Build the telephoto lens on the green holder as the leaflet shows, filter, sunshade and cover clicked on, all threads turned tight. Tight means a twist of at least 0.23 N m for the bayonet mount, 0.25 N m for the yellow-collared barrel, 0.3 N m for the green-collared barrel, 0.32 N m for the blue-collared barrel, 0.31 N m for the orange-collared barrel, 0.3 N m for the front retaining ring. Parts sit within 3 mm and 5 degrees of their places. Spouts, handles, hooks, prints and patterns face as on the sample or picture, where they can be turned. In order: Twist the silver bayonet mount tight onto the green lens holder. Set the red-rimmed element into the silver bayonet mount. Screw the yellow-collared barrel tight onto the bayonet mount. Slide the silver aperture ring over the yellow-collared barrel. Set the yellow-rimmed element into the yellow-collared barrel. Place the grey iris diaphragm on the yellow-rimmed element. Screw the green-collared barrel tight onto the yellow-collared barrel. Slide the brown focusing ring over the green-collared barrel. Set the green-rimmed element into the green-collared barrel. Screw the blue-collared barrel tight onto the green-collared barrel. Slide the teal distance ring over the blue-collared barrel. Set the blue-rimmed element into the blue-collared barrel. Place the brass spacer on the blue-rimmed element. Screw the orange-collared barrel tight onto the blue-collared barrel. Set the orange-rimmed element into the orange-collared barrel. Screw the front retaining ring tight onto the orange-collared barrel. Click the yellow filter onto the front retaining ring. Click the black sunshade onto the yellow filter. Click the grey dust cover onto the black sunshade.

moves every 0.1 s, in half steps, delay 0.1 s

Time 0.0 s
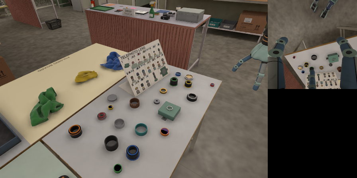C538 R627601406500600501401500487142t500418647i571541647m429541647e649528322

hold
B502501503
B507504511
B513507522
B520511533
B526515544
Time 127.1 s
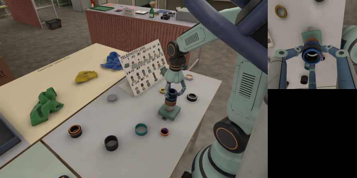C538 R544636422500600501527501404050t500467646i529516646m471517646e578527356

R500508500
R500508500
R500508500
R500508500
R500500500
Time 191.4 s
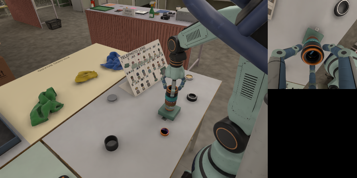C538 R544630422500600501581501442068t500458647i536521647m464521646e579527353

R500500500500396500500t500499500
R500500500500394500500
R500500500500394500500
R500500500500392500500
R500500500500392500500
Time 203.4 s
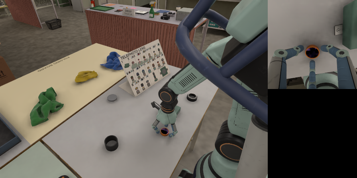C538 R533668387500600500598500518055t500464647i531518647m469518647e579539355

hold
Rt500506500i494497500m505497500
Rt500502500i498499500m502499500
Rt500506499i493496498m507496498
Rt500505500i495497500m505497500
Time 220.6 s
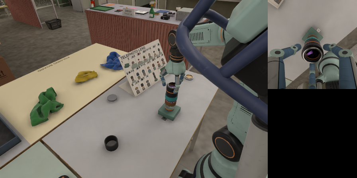C538 R544624422500600501595500467071t500456646i537522646m462521646e583538347

R500500500500392500500
R500500500500394500500
R500500500500394500500
R500500500500392500500
R500500500500392500500
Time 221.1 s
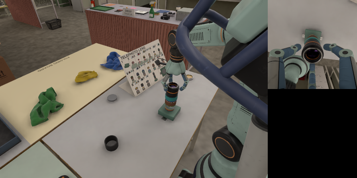C538 R544624422500600501571499571071t500456646i538522646m462521646e583538347

R499500502500394500500
R499500502500394500500
R500500500500392500500
R500500500500392500500
R500500500500394500500
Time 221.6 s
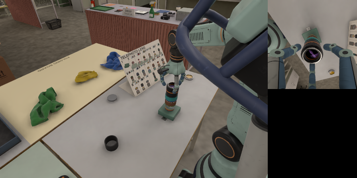C538 R544624422499600501477499597071t500456646i538522646m462521646e583538347

R500500500501394498500
R500500500501392498500
R500500500500394500500
R500500500500398500500t500506500i495497500m505498500
R500500500500422500500t500502500i497498500m503499500
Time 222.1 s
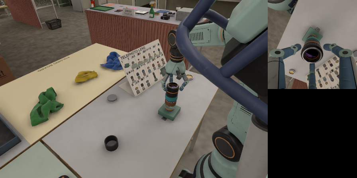C538 R544624422500600501405499532071t500456646i538522646m462521646e583538347

R500500500500450500500t500508499i489494498m511494498
R500500500500478500500t500504500i496498500m504498500
Rt500504501i496498501m503498501
Rt500504499i495496499m505497499
Rt500512497i485490495m515491495
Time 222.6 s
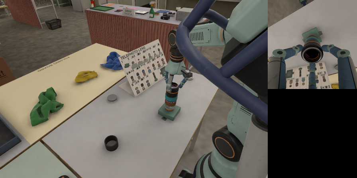C538 R544624422499600501400499500059t500462647i532519647m468519647e583538347

R500502500500508500500t500519494i476485490m524486490
R500500500500544500500t500519494i476485490m524487490
R500500500500584500500t500519494i476486490m523487491
R500500500500602500500
R500500500500606500500m522487491
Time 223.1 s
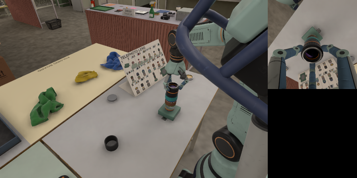C538 R544624422500600501409499542056t500463646i531518646m470518646e583538347

R500500500500608500500
R500500500500606500500
R500500500500606500500
R501500498500606500500
R501500498499604502500
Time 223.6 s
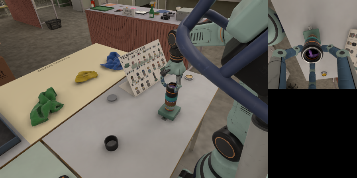C538 R545624422500600501497499600056t500463646i531518646m470518646e583538347

R500500500499606502500
R498500499500606500500
R498500499500608500500
R500500500500608500500
R498500499500606500500
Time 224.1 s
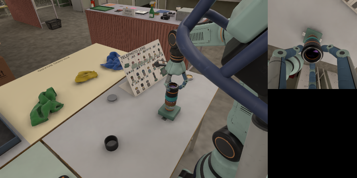C538 R545624422500600501577500564055t500463646i531518646m470518646e583538347

R498500499500606500500
R500500500500606500500
R500500500500604500500
R497500501500606500500
R497500501500606500500
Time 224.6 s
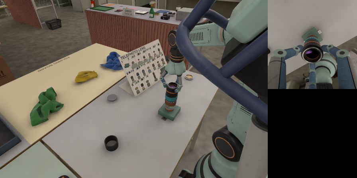C538 R545624422500600501595500470055t500463646i531518646m470518646e583538347

R500500500500598500500
R500500500500562500500
R499500502500522500500
hold
hold
